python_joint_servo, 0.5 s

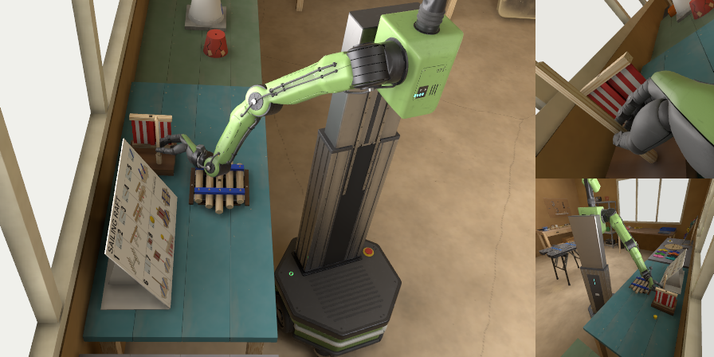R joints -47 36 43 -69 -122, -288 -651 106, -33 -92 -22, -94 34 0, 6, tips 15 36 124, 24 56 125, 6 57 126, -10 42 58. Torso joints 854. Base. Camera 1131 -944 1482, -62 31 -72, 36 93 8
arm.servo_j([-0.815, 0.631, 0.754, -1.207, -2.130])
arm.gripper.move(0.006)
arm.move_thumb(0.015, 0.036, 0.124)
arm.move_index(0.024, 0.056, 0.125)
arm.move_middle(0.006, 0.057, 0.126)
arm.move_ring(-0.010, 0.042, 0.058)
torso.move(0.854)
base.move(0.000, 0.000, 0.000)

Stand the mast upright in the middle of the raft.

arm.servo_j([-0.800, 0.628, 0.730, -1.193, -2.137])
arm.gripper.move(0.000)
arm.move_thumb(0.016, 0.047, 0.122)
arm.move_index(0.023, 0.052, 0.124)
arm.move_middle(0.006, 0.050, 0.123)
arm.move_ring(-0.010, 0.042, 0.056)
torso.move(0.897)
base.move(0.000, 0.000, 0.001)
